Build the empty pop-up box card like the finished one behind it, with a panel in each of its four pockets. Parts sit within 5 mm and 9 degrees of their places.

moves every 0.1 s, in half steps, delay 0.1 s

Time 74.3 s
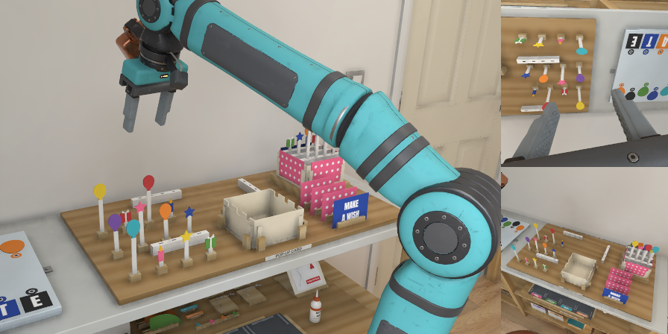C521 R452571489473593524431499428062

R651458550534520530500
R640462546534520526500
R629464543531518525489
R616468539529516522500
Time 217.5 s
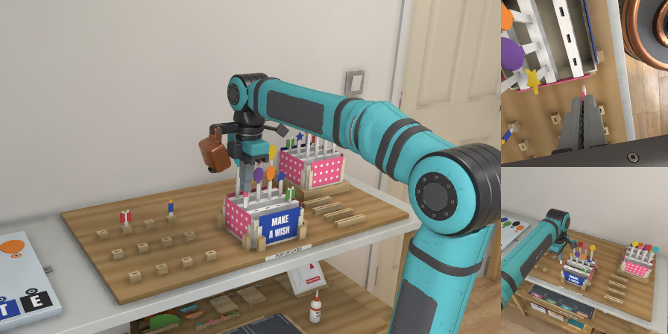C521 R501625541499600499553500415002

R612512578
R577518554
R544518528
hold
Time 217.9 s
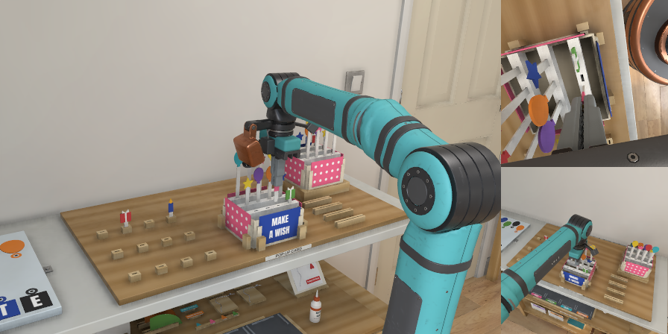C521 R518626553499600500553500415002

hold
hold
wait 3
R499498497
hold
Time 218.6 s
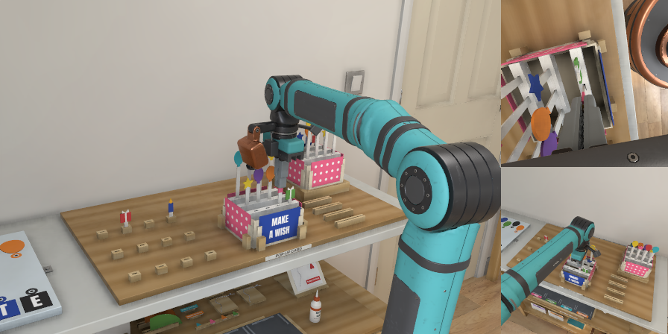C521 R519628554500600500553500415002

hold
R499502497
R499506497
R499514497
R499522497
R499526497
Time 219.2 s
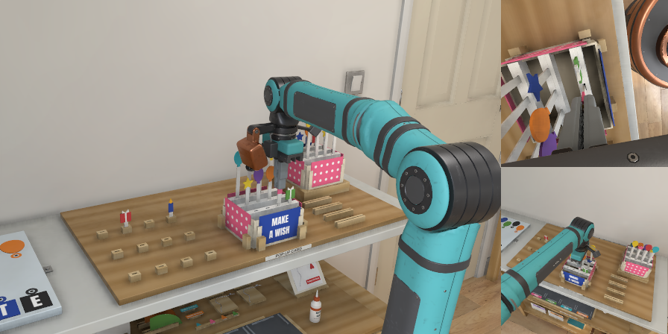C521 R519628554500600500553500415002

R502526497
R502518497
R502510497
hold
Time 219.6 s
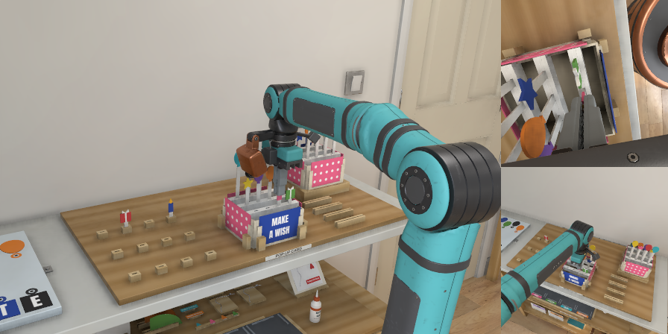C521 R519633554500600500553500415002

hold
hold
R501498498500500500514
hold
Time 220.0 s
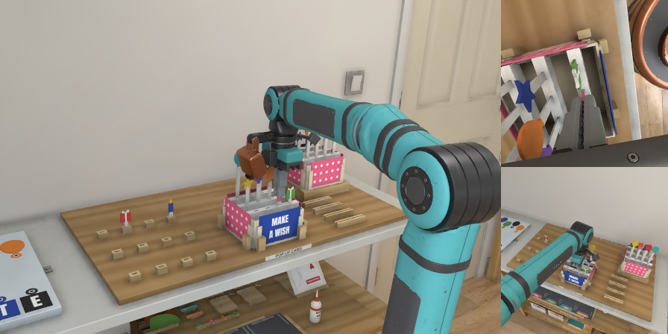C521 R519633554500600500553500415002

hold
hold
R501496498
R501474498
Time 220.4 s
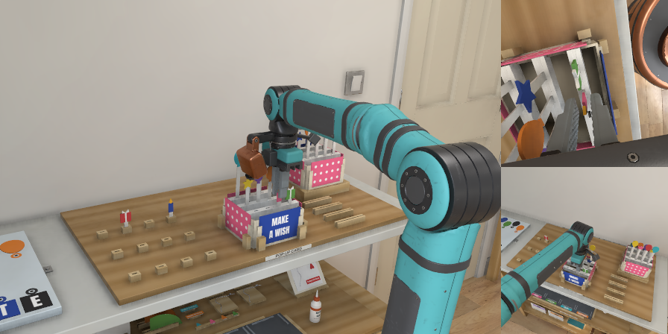C521 R519634554500600500553500415016

R499442497
R494400498
R483366501
R458356507
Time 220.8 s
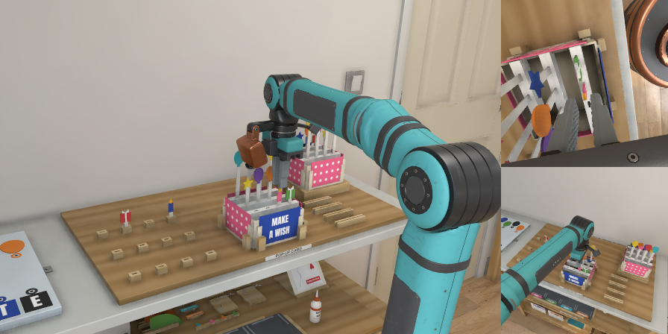C521 R519627554500600500553500415016

R428364514500500500503
R390400521
R361442526
R342484530
